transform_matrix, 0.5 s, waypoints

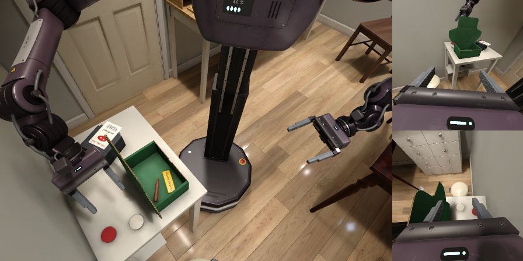R 512 -276 253, 33 56 -76, 82 -57 -6, 71. L 224 241 219, 43 -84 -33, -89 -46 4, 110. Base. Camera 636 -36 801, -56 -9 -83, -19 98 3
right matrix: 0.470 0.819 0.329 0.512 0.602 -0.570 0.559 -0.276 0.645 -0.065 -0.761 0.253; gripper: 0.071
left matrix: 0.186 -0.885 0.426 0.224 -0.272 -0.463 -0.843 0.241 0.944 0.040 -0.327 0.219; gripper: 0.110
base: 0.000 0.000 0.000

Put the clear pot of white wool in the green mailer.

right matrix: 0.280 0.941 0.190 0.518 0.768 -0.338 0.544 -0.257 0.576 -0.006 -0.817 0.059
left matrix: 0.184 -0.885 0.427 0.224 -0.272 -0.463 -0.844 0.241 0.945 0.040 -0.326 0.219
